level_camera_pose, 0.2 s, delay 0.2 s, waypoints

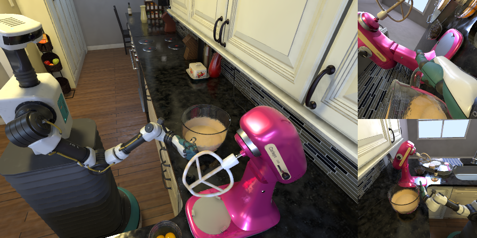R 99 597 579, 99 -14 -2, 1 15 -99, 0, tips 54 100 78, 22 46 67, 5 48 65, -12 48 73, -30 55 81. Camera 730, 0 62 79, 100 0 0
R525649395599486498501515401000t500500500i500500500m500500500r500500500l500500500

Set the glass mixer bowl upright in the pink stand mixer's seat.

R526647391597481482487525404000t501500500i500499496m500501497r500500497l500499499
